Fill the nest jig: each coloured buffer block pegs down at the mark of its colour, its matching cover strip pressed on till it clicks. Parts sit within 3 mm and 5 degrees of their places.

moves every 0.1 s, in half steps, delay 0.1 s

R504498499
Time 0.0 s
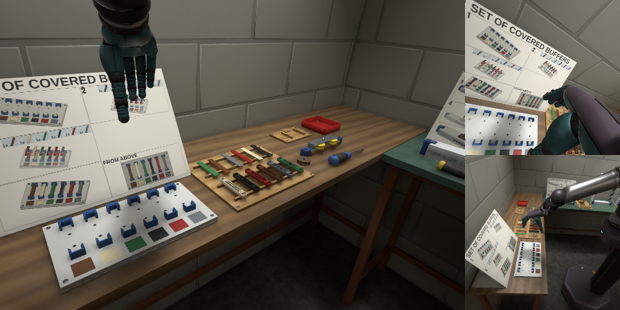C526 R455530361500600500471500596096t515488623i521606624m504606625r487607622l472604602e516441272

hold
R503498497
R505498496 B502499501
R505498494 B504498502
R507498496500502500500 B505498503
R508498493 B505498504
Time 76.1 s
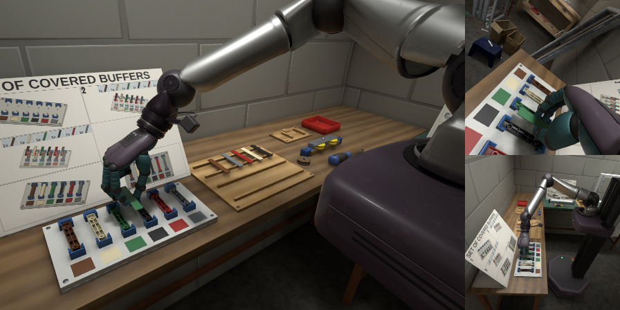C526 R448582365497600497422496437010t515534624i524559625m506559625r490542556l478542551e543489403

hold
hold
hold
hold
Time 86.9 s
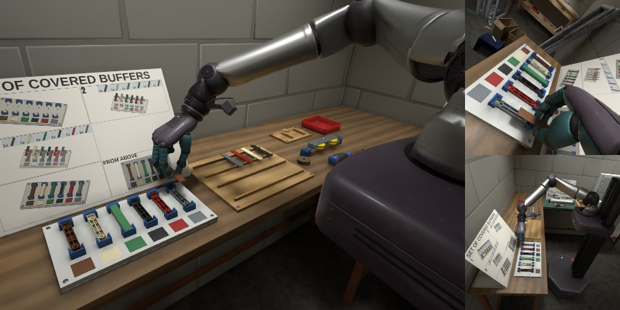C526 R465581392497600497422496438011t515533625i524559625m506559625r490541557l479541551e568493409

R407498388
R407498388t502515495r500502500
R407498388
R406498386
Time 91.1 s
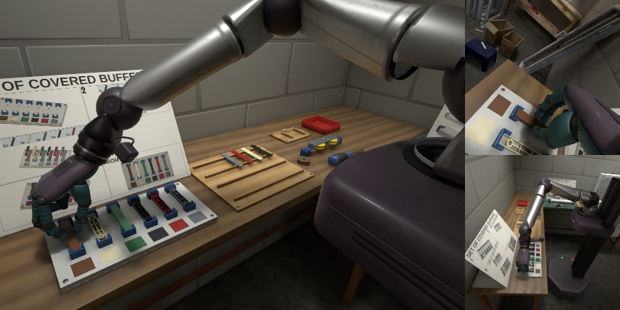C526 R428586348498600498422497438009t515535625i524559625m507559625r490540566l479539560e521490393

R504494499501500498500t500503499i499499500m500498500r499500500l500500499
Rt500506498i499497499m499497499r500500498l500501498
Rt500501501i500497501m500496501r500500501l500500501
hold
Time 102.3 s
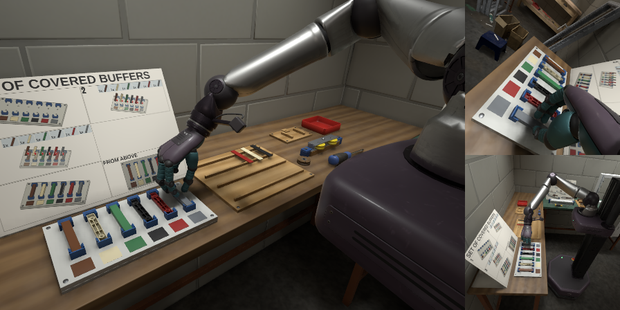C526 R472585383499600500421499438008t515535624i524558625m506558625r490540566l479539559e568489408

Rt500501500i500498500m500499500r500501500l501500500
Rt500504499i500497499m500497499r500500499l500500499
Rt500501501i500496500m500496500r500500501l500500501
Rt500502501
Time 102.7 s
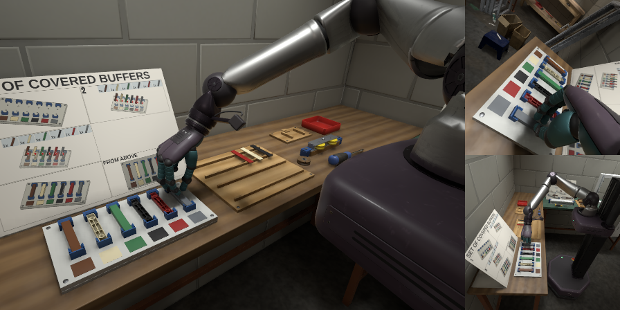C526 R472585384500600500422500438003t515538624i524556625m506556625r490541565l479539559e568488408

Rt500502501i500497501m500496501r500500501
Rt500504500i500497500
Rt500505498m500498499l501500500
R501504498t500511496i499494498m499495497r500500497l501500498
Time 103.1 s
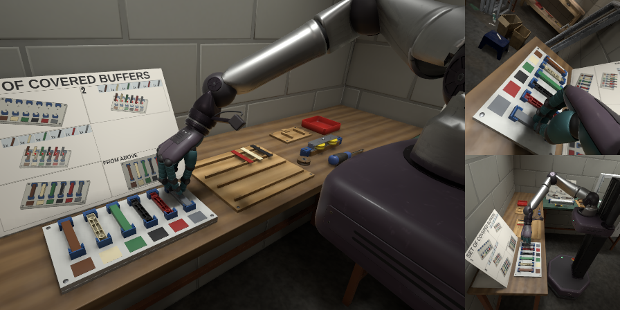C526 R472585384500600500422500438000t515541625i524552626m507552626r490540566l478539560e568488408

R501512498
R502520499t500504499i499498499m500498499r500500497l501500497
R502526499i499498499r500500497l500500497
R502530501
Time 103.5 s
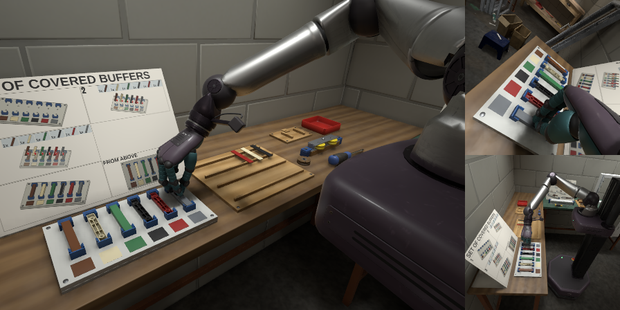C526 R472586383500600500422500438000t515543624i524550625m506551625r490540563l479539557e567489408

R502536501t501508498i499496499m499496499r500501498l500501498
R502536501t502513495i498494498m499493497r500501498l500501498
Rr500501497
Rt502513495l500501498
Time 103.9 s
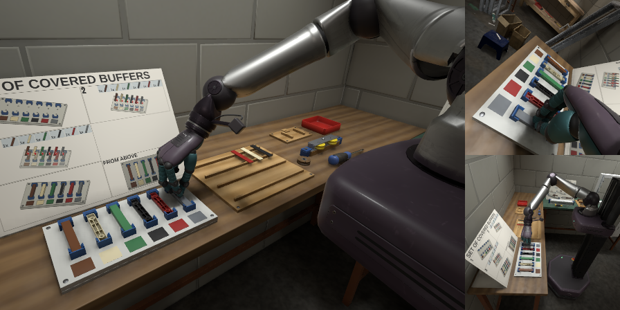C526 R472587383499600500422499438000t515543624i523550625m506550625r490541560l479540554e567490408

Rr500501497l500501498
R502536501
hold
R502532501r500501499l500501499
R502514501
R502494501
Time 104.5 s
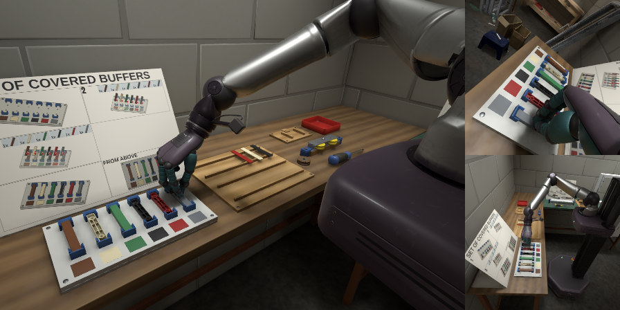C526 R472587383499600500422499438000t515543624i523550625m506549625r490542557l478541552e567490408

R506476507
R513460515500500500500t502513495
R530454539t501507497i500498498m500499498r500500502l501499501e548492499
R548464565498500501500t500495500i501509501m500508500r500499504l501498505e565504500
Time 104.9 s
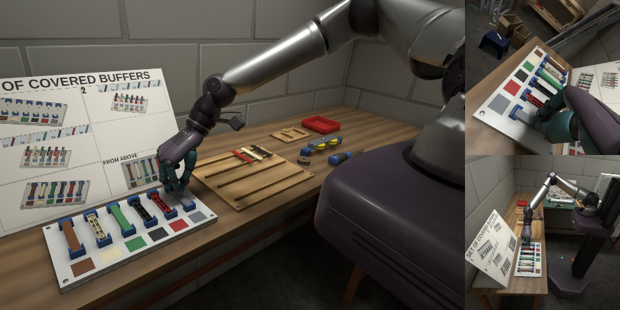C526 R473583385500600500422500437000t515543624i523550625m506550625r490543556l478542551e570487408

R567480593499500502500t500487501i502514501m500513501r500499506e577522500
R576490609t500487501i501511500m500512501r500499504e581534499
R582496618499500502500i499506500l500500502e576536497
R583498622499500502500r500500502l500500502e567534495
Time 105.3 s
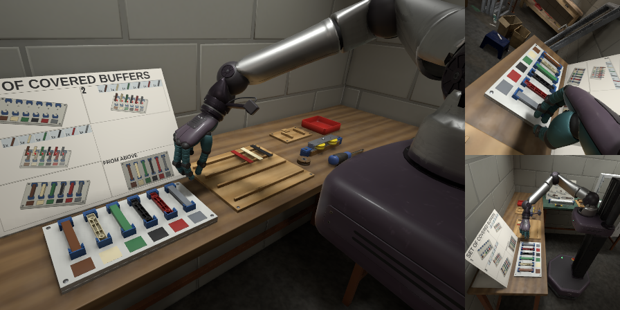C526 R481580397499600500422499438013t515534624i525562626m506561625r490541562l479540556e579490408

R585500621e560534493
R585500621499500502500r500500502l500500502
R585500621r500500502
R583500622496500501500
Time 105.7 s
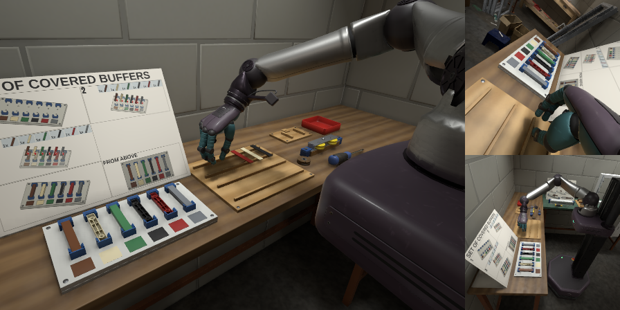C526 R493580416498600499422497438019t515530624i523564626m506564625r490541564l478540558e590495407

R577504615r500499501l500499501
R572512604498500501500
R553526576r500499501
R535536548l501500500
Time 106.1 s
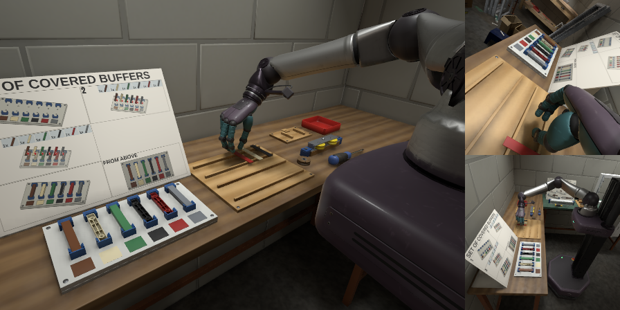C526 R506581435497600497422495438019t515530624i523564626m506564625r490541565l478539559e593500406

R517532524
hold
hold
hold
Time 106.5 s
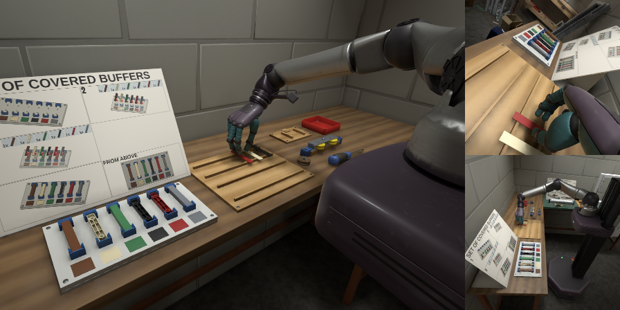C526 R510585441496600497422495438019t515530624i523564626m506564625r490540566l479539560e592504407

R501500498
hold
R501502498
R499512498
R499522498
R499528496
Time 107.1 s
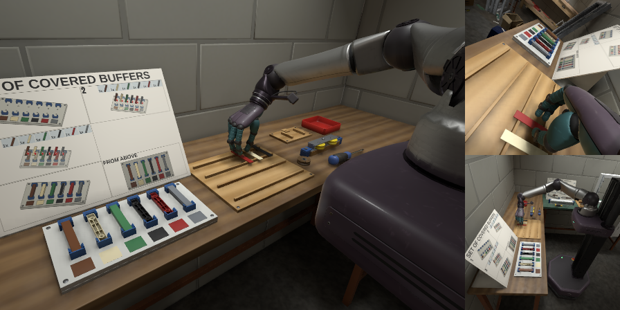C526 R510587441497600497422496438019t515530624i523564626m506564625r490540566l479539560e592505407

R499528496
R499520496
hold
hold
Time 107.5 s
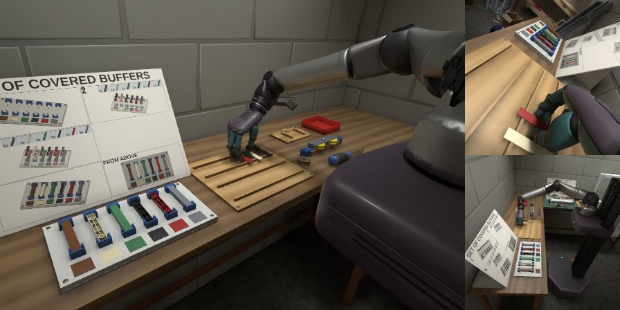C526 R510591441497600497422496438019t515530624i523564626m506564625r490540566l479539560e591507407

Rt500504500i500494499m500495500
hold
Rt500504500i500495500m500495500
Rt500502500i500499500m500499500
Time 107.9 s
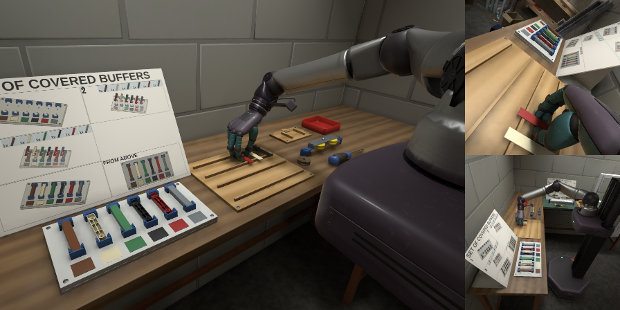C526 R510591441497600497422496438014t515532624i523560625m506561625r490540566l479539560e591507407

Rt500507498i500498499m500498499r500500498l500500499
Rt501513496i499495498m500495497r500500497l500500497
R499496498501502502500t501515495i499494498m500494497
R499478498i499492498m499493497r500500497l501500497e506496500
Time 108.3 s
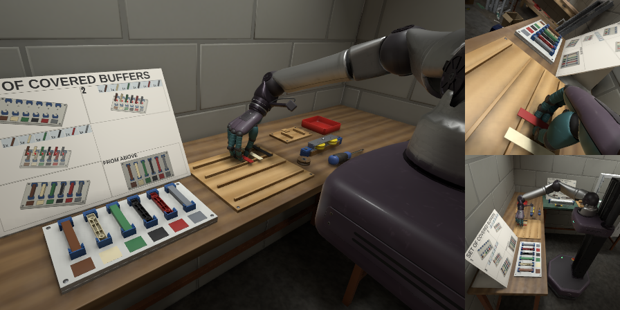C526 R510591441497600497422496438011t515533624i524559625m506560625r490540564l479539558e591507407

R498458492r500500497e508482500
R484442473500500500500l501501498e510466497
R466438449r500500497l500500498e506460498
R444452421
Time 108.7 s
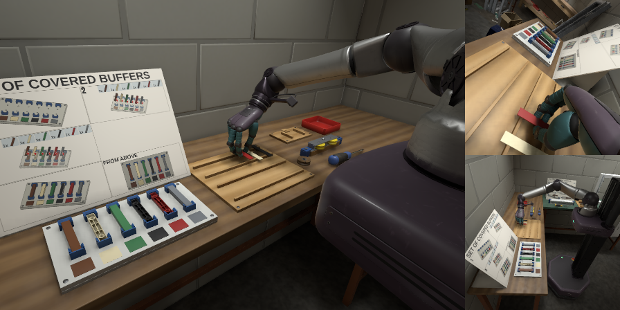C526 R509586440496600497422495438010t515534624i524559626m506559625r491540561l479540555e593505407

R427472398r499500497l500500498
R416488383
R414496377
R414498375r500501499l500501499
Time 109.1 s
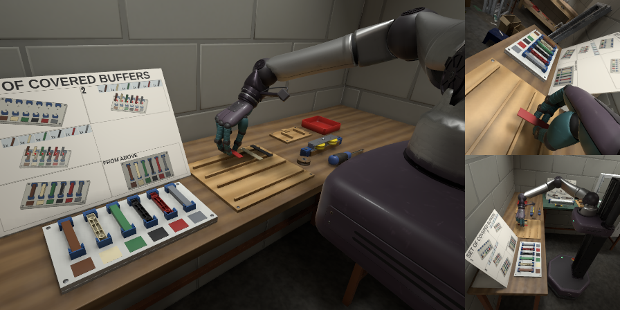C526 R499581427497600497422496438010t515534624i524559626m506559625r490540558l479540553e592499407

R414498375e452480508
R414498375e442484509
R412498376i498492497r500501499l500501499
R412498376
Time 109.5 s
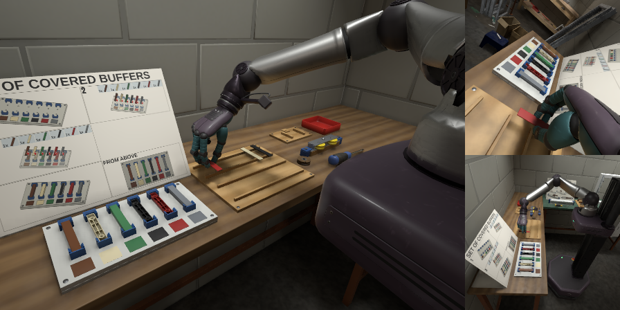C526 R485581407497600497422496438010t515534624i524559626m506559625r490541557l479541552e585495408

R412498378501498502500
R418500382m500494498r500502499
R425504393
R442518415
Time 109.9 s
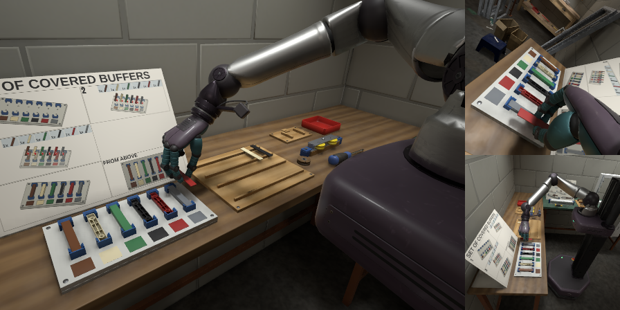C526 R471581388497600498422496438010t515534624i523558625m506559625r490542556l478542551e571490408

R460528443
R480526466
hold
hold
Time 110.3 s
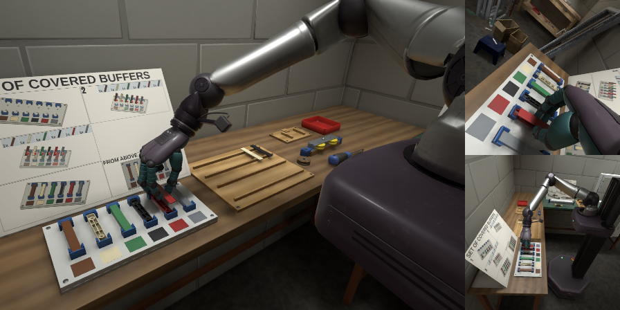C526 R463584377496600497422496437010t515534624i523558625m506559625r490543556l478542551e561490408

hold
hold
R501508498500506500500
R501514498500512500500
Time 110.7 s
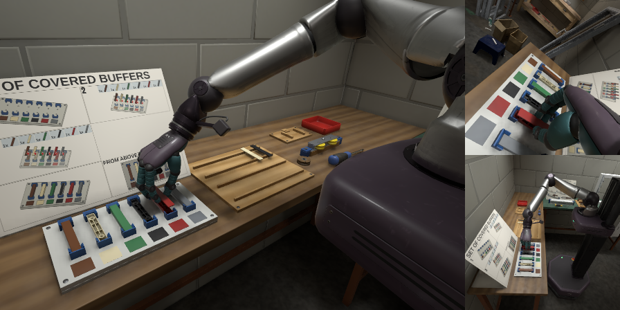C526 R463585376496600497422495437010t515534624i523558625m506559625r490543556l478542551e560490408

R501520498500512500500
R501518498
R502516499
R502510499t501510497i499494498m500495498
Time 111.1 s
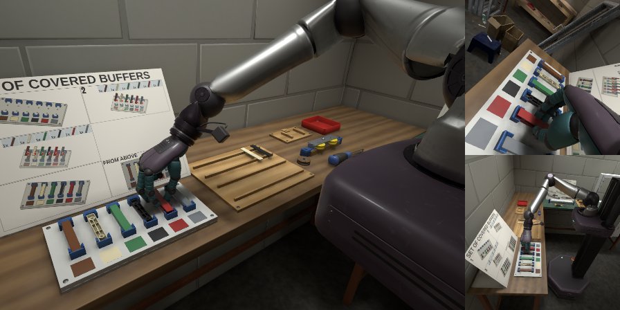C526 R463588376496600498419495442010t515534624i523558625m506559625r490543556l478542551e559490408

R502506499t500504499i500498499m500498499
Rt500499500i500501500m500501500
R502502499t500497500i500504500m500503500
Rt500497500i500504500m500504500
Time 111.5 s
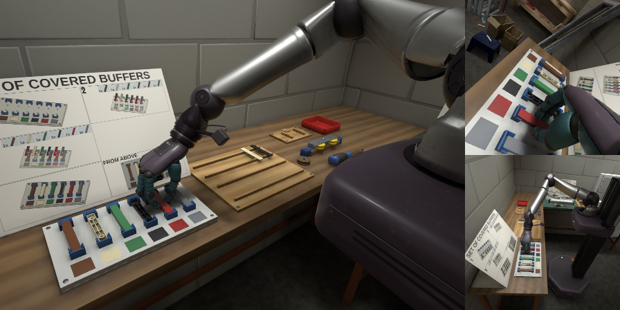C526 R463589376496600498419495442014t515532624i523560625m506561625r490543556l478542551e559491408

hold
Ri500503500m500502500r500498502l500499502
Rr500498504l501498502
Ri500501500
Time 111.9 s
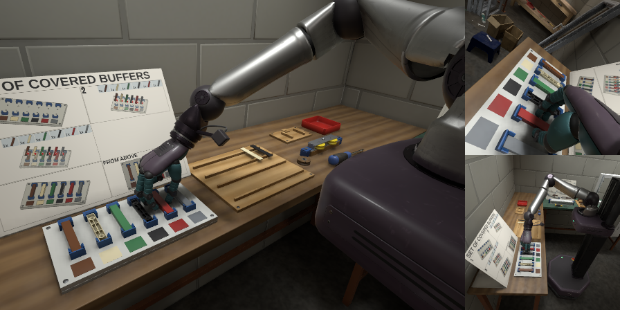C526 R463589376496600498419495442019t515530624i523564625m506564625r490542557l478541552e559491408

R502490499l500500502
R502482499t500505500i500495500m500495500r500499507l500499507
R502474499503494495500
R502474499504488493500i500495500m500495500
